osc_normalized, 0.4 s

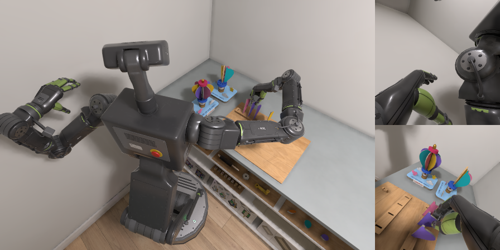R 478 -368 112, -17 9 -98, 41 91 1, 0, tips 15 39 125, 24 54 126, 7 54 127, -10 41 66, -21 39 59. L 10 342 374, 69 14 -71, -73 17 -66, 96, tips 15 12 123, 21 -106 124, 4 -106 125, -13 -107 122, -28 -104 102. Base. Camera -345 -292 879, 57 23 -79, 33 -94 -4

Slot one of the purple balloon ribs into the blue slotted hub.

[-0.007, 0.006, 0.292, 0.000, 0.000, 0.000, 0.99, 0.000, -0.006, -0.006, 0.000, 0.017, 0.000, 0.000, 0.012, -0.006, 0.000, -0.001, -0.022, -0.002, 0.007, -0.012, 0.000, 0.000, 0.000, 0.000, 0.000, 0.000, -1.00, 0.000, 0.000, 0.000, 0.000, 0.000, 0.000, 0.000, 0.000, 0.000, 0.000, 0.000, 0.000, 0.000, 0.000, 0.000, 0.000, 0.000, 0.000]
